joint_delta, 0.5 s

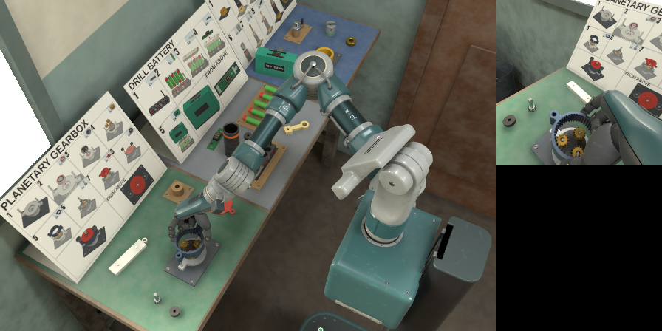R joints 102 34 -110 119 -124 41 -86, 479 85 100, -13 41 -90, 95 32 0, 48, tips 15 4 124, 14 89 125, 6 45 63, -10 42 57, -22 42 51. Torso joints 667. Base. Camera 39 548 1265, 29 -51 -81, -88 -47 -2

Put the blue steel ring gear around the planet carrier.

R473497487494453492521485t501517500i501482500m500500500r500500500l500499500 T498 B500500500
